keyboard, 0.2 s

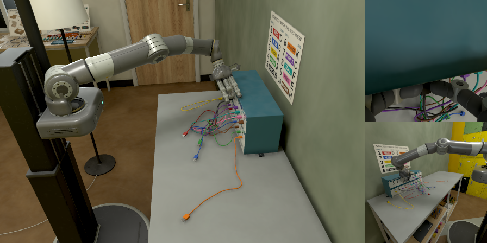R 211 735 1294, 32 80 -51, -5 -52 -85, 9, tips 0 -17 157, 30 106 171, 0 15 160, -30 95 176. Base. Camera 893, -3 55 83, 100 5 0

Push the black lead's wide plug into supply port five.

> a9 r3 s1 x9 thumb 0 -1 1 middle 0 3 2
